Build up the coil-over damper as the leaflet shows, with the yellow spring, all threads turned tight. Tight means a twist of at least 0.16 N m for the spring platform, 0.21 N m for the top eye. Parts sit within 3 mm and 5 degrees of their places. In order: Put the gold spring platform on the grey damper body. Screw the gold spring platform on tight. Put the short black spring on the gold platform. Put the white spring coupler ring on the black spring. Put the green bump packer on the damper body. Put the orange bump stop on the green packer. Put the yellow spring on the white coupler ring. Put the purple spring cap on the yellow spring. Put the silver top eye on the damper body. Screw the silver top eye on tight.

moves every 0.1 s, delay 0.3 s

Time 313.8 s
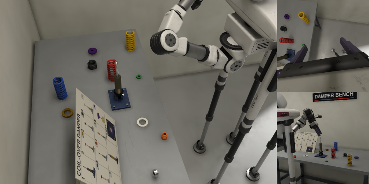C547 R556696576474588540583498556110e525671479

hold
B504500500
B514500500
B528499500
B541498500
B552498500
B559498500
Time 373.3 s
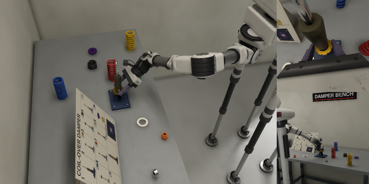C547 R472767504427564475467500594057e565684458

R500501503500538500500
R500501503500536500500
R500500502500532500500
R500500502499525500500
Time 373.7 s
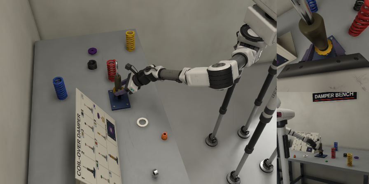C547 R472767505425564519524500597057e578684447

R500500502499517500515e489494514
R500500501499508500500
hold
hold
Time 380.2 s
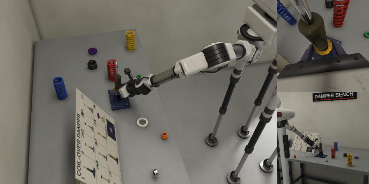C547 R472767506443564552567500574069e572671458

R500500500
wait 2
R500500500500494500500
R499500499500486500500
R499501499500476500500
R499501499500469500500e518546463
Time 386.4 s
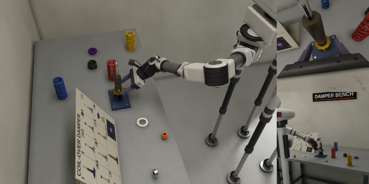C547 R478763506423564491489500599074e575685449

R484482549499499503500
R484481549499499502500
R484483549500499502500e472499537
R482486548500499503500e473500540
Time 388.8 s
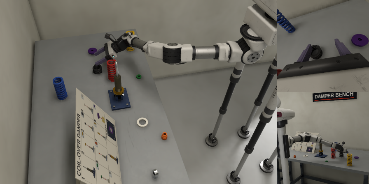C547 R436771569415550486484500599077e539711510

R507504487501483497500
R506507487501483496500
R502515487501486497500
R497523486501489498491
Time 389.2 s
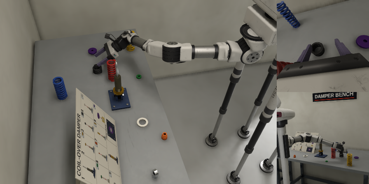C547 R438771566419553474469500595077e538712514

R493522489501494499500
R492517494
R495509497
hold
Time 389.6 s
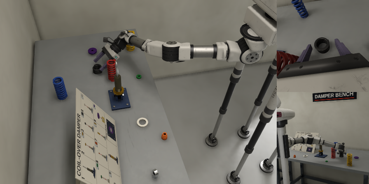C547 R439778560429557458450500586077e539717521

hold
R500499500500500500474
hold
hold
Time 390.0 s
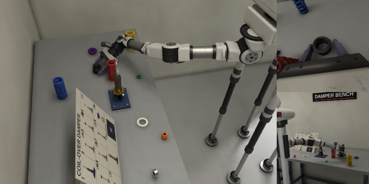C547 R437782559430557457448500586068e539720523

hold
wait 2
R500491500
R501480500
R504465498
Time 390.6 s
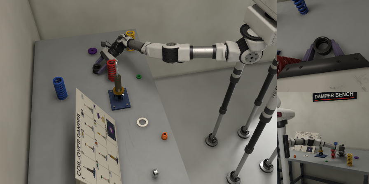C547 R437782559430557457448500586053e539720523

R507456496
R511451494
R514450491500501500500e501464475
R515451486500503500500
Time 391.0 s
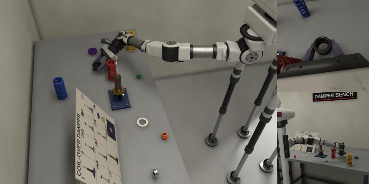C547 R437774558430557458448500586053e539716520

R516453481500505500500
R517457476500506500500
R517459473499507500500
R517460471499508500500
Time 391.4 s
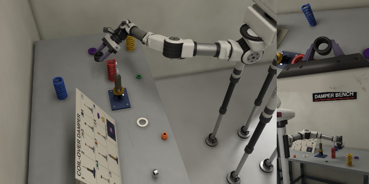C547 R443754555429557459450500587053e539701508

R517461469500509499500
R517463468500510499500
R517464467500511500500e528489451
R517465466500511500500e530495451
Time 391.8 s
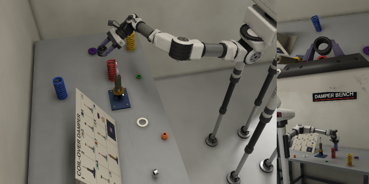C547 R450736544425557467460501592053e545688489

R518467464500510500500e534493454
R519469463500510500500e534504455
R520473461500509500500e535510457
R520482460501508500500e538506461
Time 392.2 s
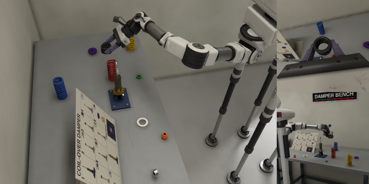C547 R458721530421558479475501597053e558682469

R521489462501507500500
R517496471500504500500
R511502481500502500500
R505503491
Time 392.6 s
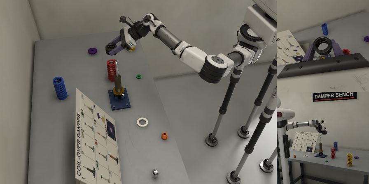C547 R466710513419558490488500599053e573683451

R501501497
hold
hold
R499508500500500501500
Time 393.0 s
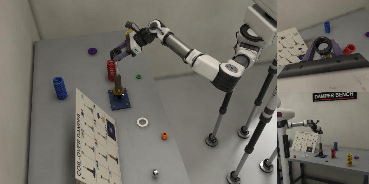C547 R471709504419558494492500600053e582685443

R499517500500500502500
R499530500
R500540499
R500545500
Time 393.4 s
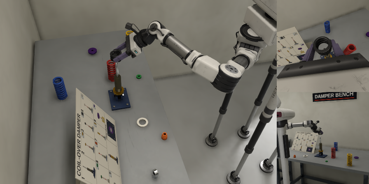C547 R471712504418557494492500600053e582686443

R500544500e496523498
R500537501e497517499
R501529500
R501525500
